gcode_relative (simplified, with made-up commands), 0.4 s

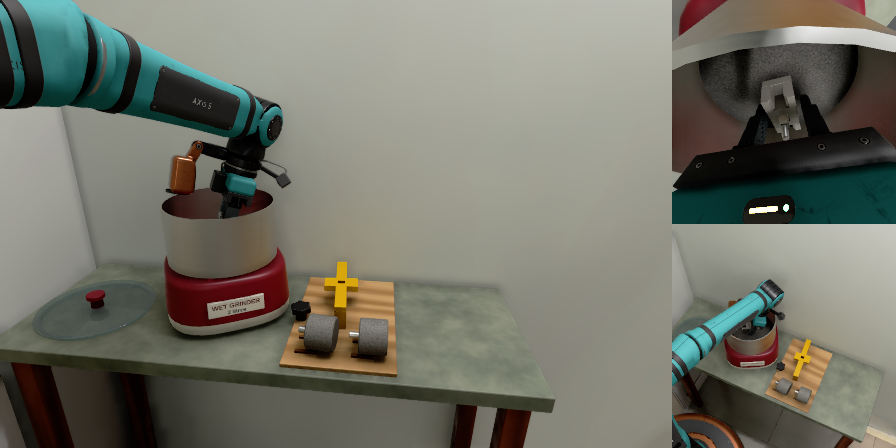R 579 23 162, -21 27 -94, -78 -63 0, 44. Camera -68 -393 460, 90 26 -35, 28 -96 1

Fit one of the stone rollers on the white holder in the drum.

G91 G1 X-1.0 Y-3.3 Z42.1 A-0.6 B-0.1 C-0.5 S44.4
